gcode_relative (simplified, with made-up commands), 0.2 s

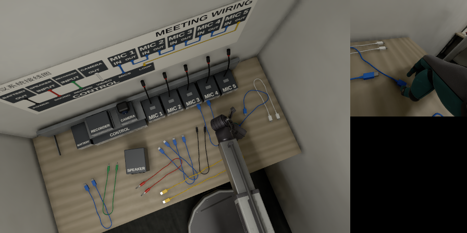R 650 -243 48, 19 -29 -94, -88 -47 -3, 13, tips 15 25 122, 15 70 123, 6 36 87, -9 31 78, -18 32 70. Base. Camera 626 146 1404, 17 -7 -98, -42 -91 0

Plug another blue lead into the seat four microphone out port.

G91 G1 X-0.4 Y-1.7 Z-0.1 A0.1 B0.1 C8.4 S12.7
